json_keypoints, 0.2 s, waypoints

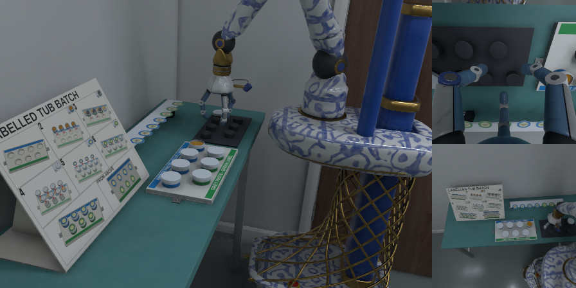R 400 57 75, 0 1 -100, 55 84 1, 65, tips 0 -41 146, 35 21 146, -35 20 146. Base. Camera 192 1422 578, 14 -91 -40, -98 -18 6
{"arm": {"points": [399.9, 56.1, 195.4, 376.9, 21.6, 75.0, 423.5, 93.0, 75.9], "thumb": [0.0, -40.5, 146.5], "index": [35.2, 20.5, 146.4], "middle": [-35.3, 20.3, 146.3]}, "base": [0.0, 0.0, 0.000]}

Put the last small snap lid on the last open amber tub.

{"arm": {"points": [407.3, 7.1, 194.2, 384.4, -28.4, 74.1, 431.1, 42.9, 74.4], "thumb": [0.0, -40.1, 146.4], "index": [35.0, 20.4, 146.4], "middle": [-35.6, 20.4, 146.3]}, "base": [0.0, -0.1, 0.000]}
